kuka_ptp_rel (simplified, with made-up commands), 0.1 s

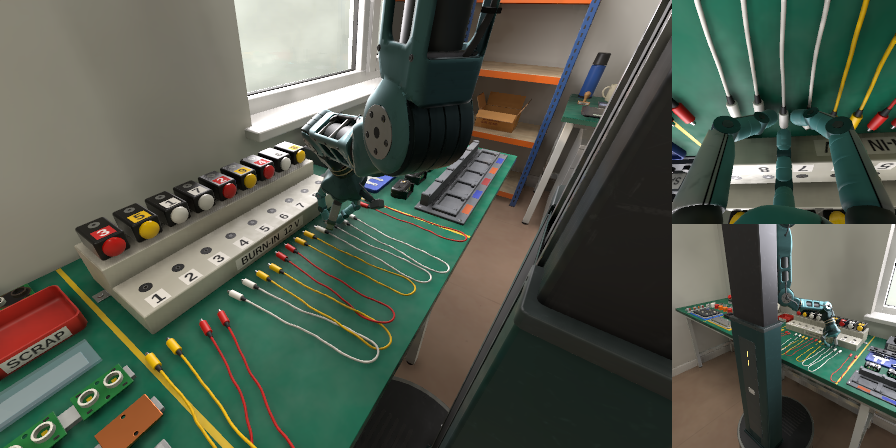R joints 30 -6 85 -35 -72 -72, 322 -185 24, 28 -1 -96, 53 84 14, 19, tips 0 -18 152, 16 9 152, -15 9 152. Torso joints 830. Base. Camera -43 304 442, 48 -66 -58, -80 -60 2

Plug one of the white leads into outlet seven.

PTP_REL {A1 -0.15, A2 0.07, A3 -0.31, A4 -0.05, A5 0.15, A6 0.30}
GRIP(19.2)
